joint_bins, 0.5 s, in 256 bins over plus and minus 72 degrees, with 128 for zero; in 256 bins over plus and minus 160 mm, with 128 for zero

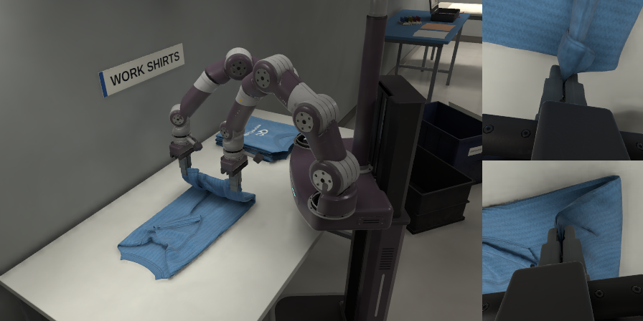R joints -1 39 16 81 0 44 34, 525 -182 123, 0 0 -100, -55 -83 0, 7. L joints -43 25 22 102 0 31 10, 338 -66 121, -1 0 -100, -54 -84 0, 7. Torso joints 709. Base. Camera 280 1098 904, 3 -86 -50, -100 -1 -4

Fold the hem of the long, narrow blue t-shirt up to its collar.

128 128 128 128 128 128 128 19 128 128 128 128 128 128 128 18 128 128 128 128
